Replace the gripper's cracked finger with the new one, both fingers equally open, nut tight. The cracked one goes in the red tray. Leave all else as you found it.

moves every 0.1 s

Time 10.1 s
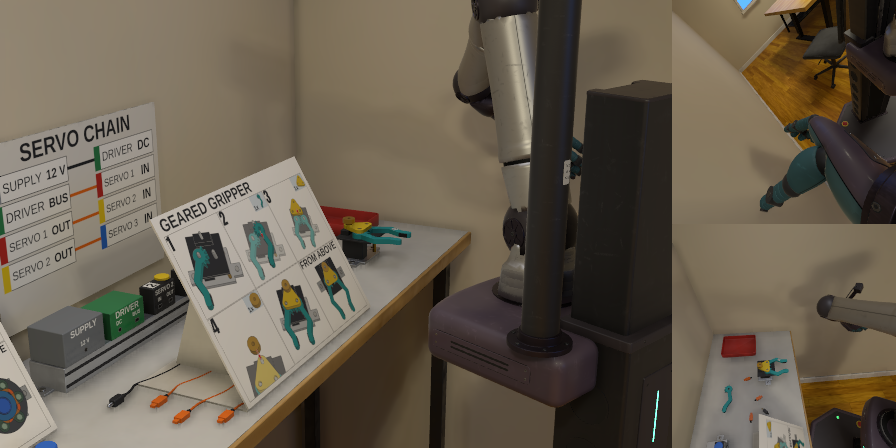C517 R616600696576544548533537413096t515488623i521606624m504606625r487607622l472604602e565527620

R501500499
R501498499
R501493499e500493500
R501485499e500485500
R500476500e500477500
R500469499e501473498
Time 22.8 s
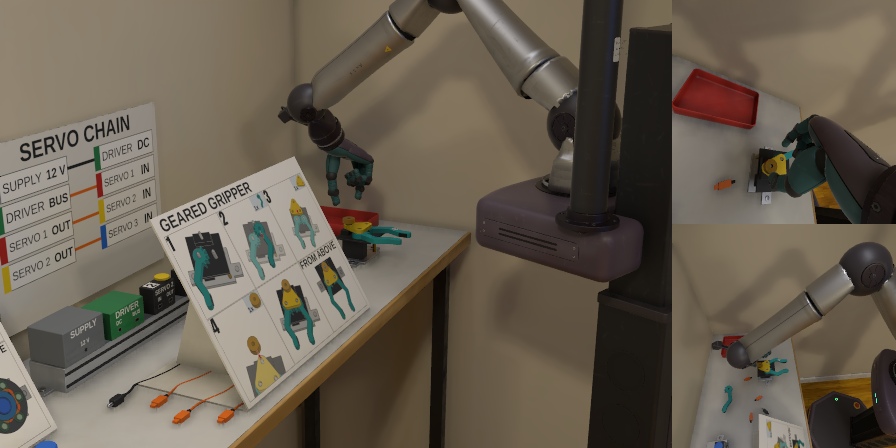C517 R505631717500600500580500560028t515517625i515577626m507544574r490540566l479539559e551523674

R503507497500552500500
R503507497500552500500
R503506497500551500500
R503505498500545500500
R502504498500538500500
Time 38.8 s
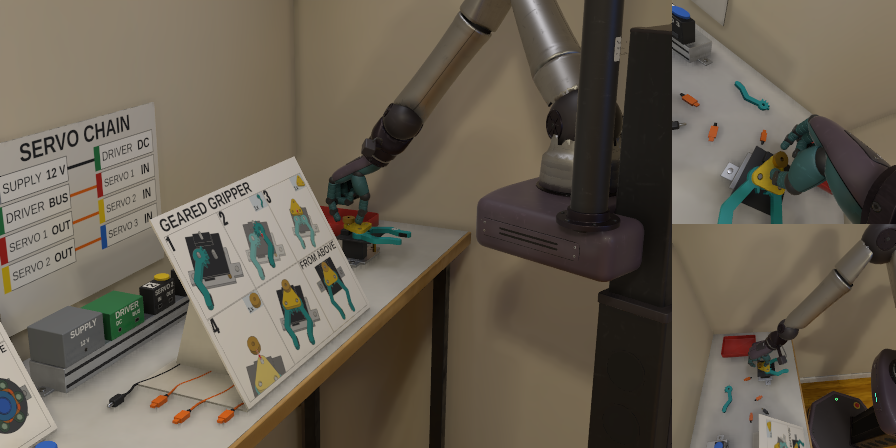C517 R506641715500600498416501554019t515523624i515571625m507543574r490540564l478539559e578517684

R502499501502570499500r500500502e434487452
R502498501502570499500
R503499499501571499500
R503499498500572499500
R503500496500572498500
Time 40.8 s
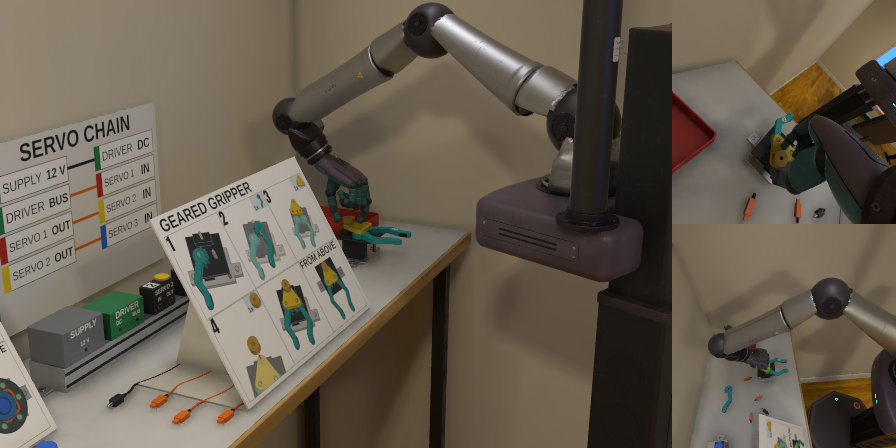C517 R506641715500600500597500476018t515523624i515571625m507543574r490540566l479539560e544544682

hold
Rt500505500i500496500
Rt500504500i500496500
Rt500499500i500496500
Rt500499500i500496500
Rt500506499i500496499
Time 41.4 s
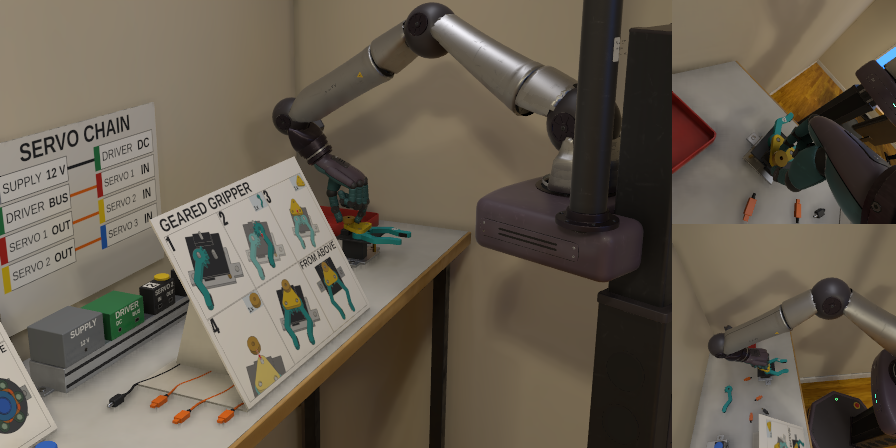C517 R506641715500600500597500476012t515527625i515565626m507543574r490540566l479539560e544544682

Rt501513497i501490497m500500498r500501498l500500498
Rt501516495i502486495m500500497r500500497l501500497
Rm500500497
R502499500500495500500t500515496i502486496m500500497r500500497l501501497
R502499500500484500500m500500497r500500497
R501499500500469500500t501515496m500500497l500500498
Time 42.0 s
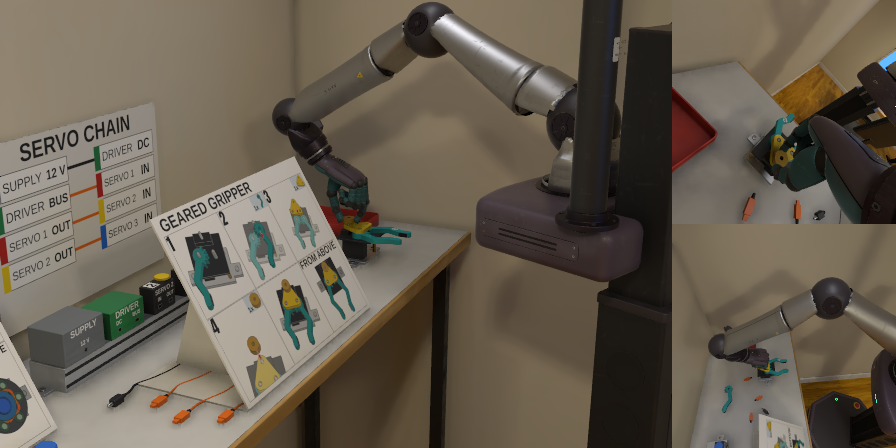C517 R506641715500600500598500481009t515529624i515564625m507543569r490540561l479540555e544543681

R501499500500453500500m500500497r500500497l500500498
R501499500500441500500
R501499500500435500500m500500497r500501497l500501498
R501499500500432500500
R501499500500432500500t502517495i503485495m500501497l500501498
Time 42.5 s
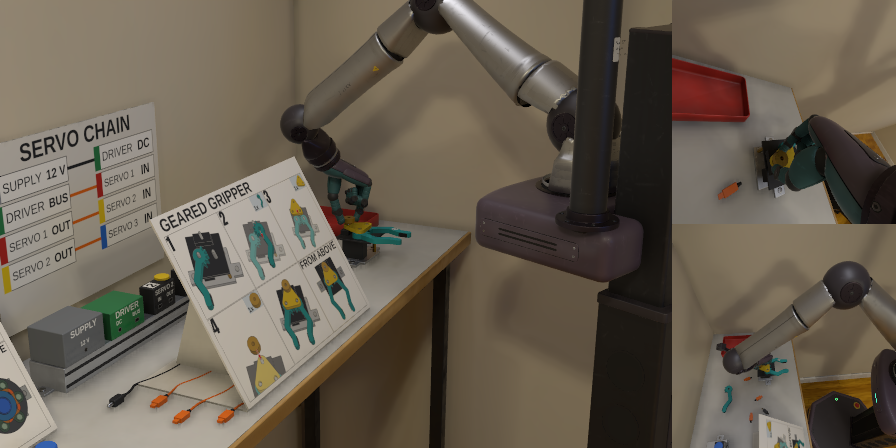C517 R506641715500600500585500553009t515529624i515564625m507543565r490541558l478541553e547531676

R502499499500432500500t502518495i503484495r500501499
R502499499500432500500
R501499499500432500500m500501499r499501499
R501499500500432500500
R501499500500432501500
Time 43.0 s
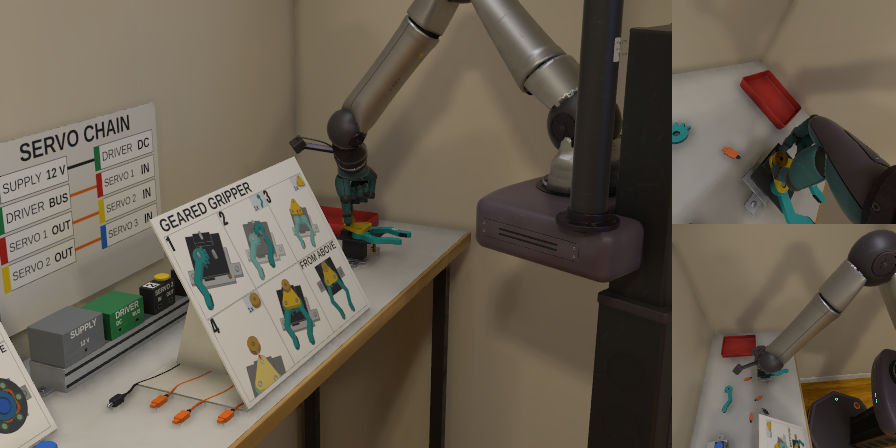C517 R506641716500600500507500600010t514529625i516563625m507545563r490542556l478541551e557518673

R501499499499432501500t503519494i502486495r500501499
R502499498499432501500
R502499498499432500500
R502499499499432500500
R502499499500432501500
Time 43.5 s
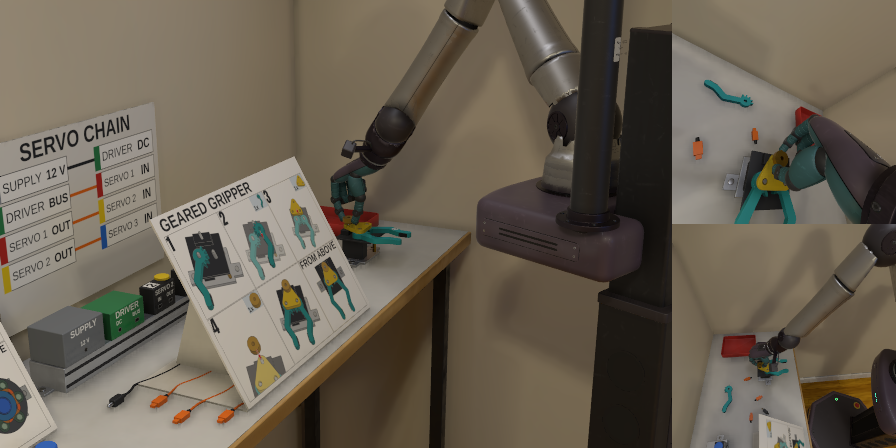C517 R506641715501600500423501564010t515530624i516564625m507545562r490543556l478541551e573515680

R502499500500432501500e552530542
R502499500500432502500
R501499500499432501500
R501499500499432501500e502538525
R501499500499432500500
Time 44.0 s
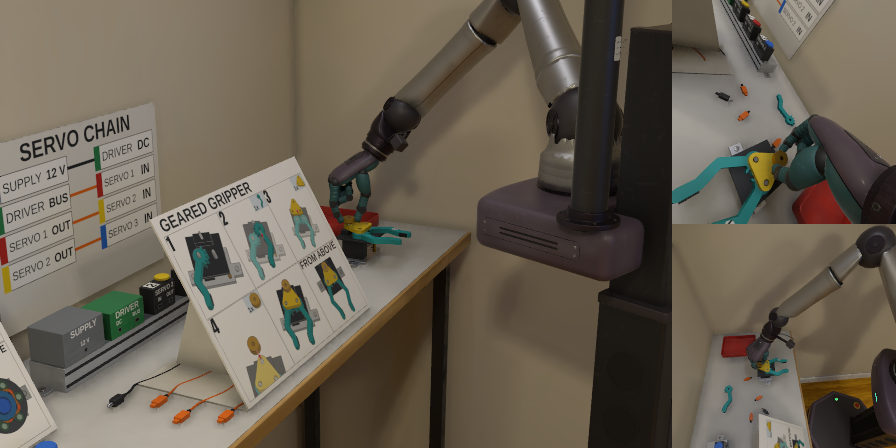C517 R506641715500600500403500476010t515530624i516563625m507545562r490543556l478541551e587528695

R501499499499432500500
R502499499499436500500
R502499499499445500500
R501499500499459500500
R501499499500475499500
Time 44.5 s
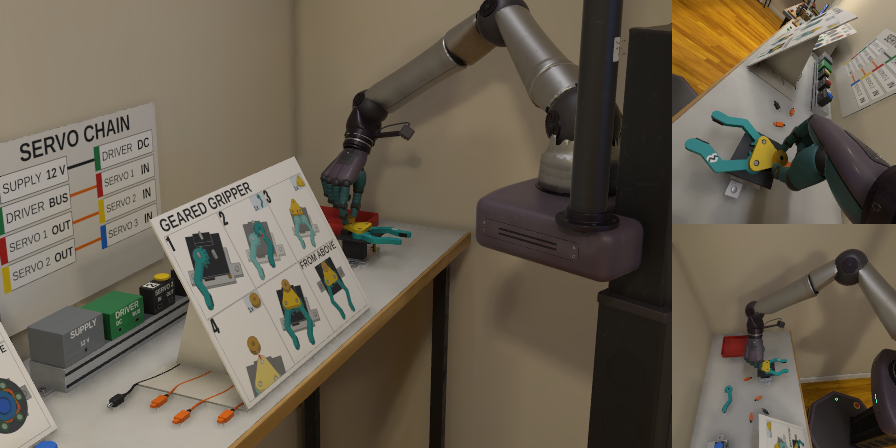C517 R506641715499600500452500412009t515530624i516564625m507545562r490543556l478541551e578542700

hold
R501499499
R501499499500499500500
hold
hold
R501499499500507500500t502513496i501487496
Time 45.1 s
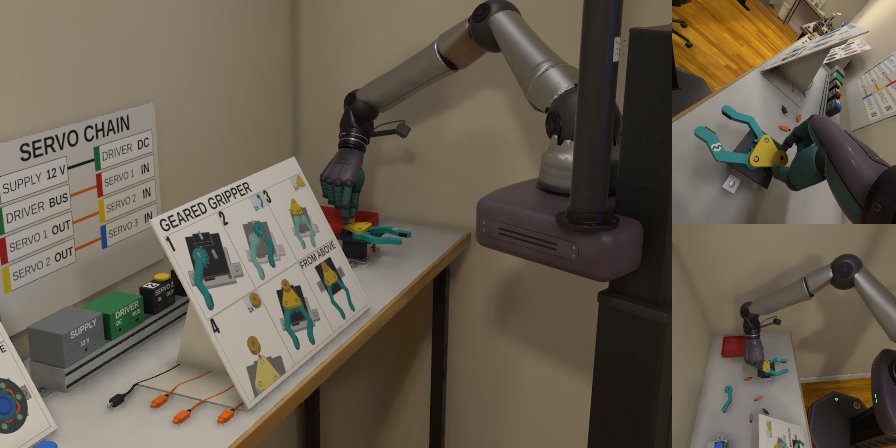C517 R506641715500600500461500408009t515530624i516564625m507545562r490543556l478541551e576544700

R501499499500516500500t501505499i501495499
R501499499500530500500t500499500i500501500
R501499499500543500500t501497500i501503500
R501499500500555500500t501496500i500505500
R501499499500564500500
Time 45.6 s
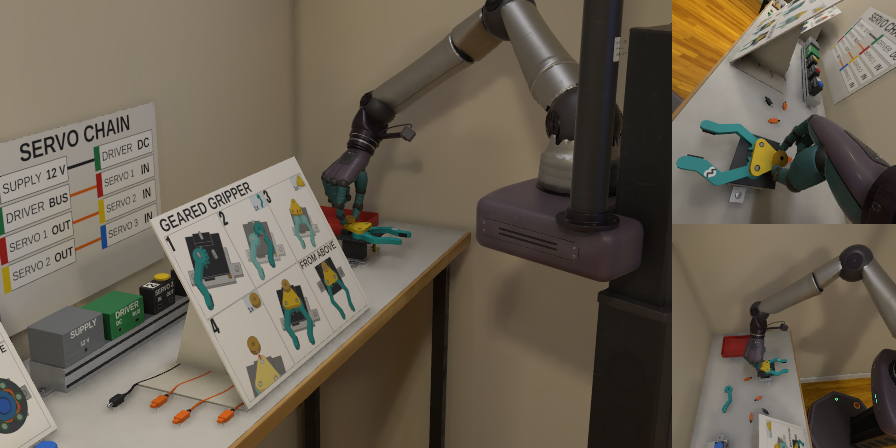C517 R506641715501600500428500431014t515527624i516567625m507545562r490543556l478541551e583537699

R501499499500569501500t500497500i500502500m500500501r500500501l500500501
R501499500501571501500m500499505r500500503
R502499500501572500500t500498500i499501500m500498507r500499503l501498505
R502499500501572500500m499498508r500498506l500499503
R502500499501571500500m499500506r500499504l501497504e458467463
